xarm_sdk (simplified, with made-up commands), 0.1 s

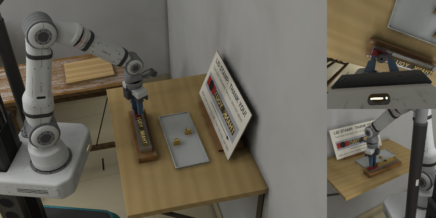R 378 203 77, 0 0 -100, 69 -72 0, 33. Camera 725 -1154 1242, -13 75 -64, 99 13 -5
arm.set_servo_cartesian([377.6, 203.2, 77.0, 179.9, -0.1, 43.9])
arm.set_gripper_position(258)

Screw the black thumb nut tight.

arm.set_servo_cartesian([377.8, 203.0, 77.2, 179.9, -0.1, 50.2])
arm.set_gripper_position(312)
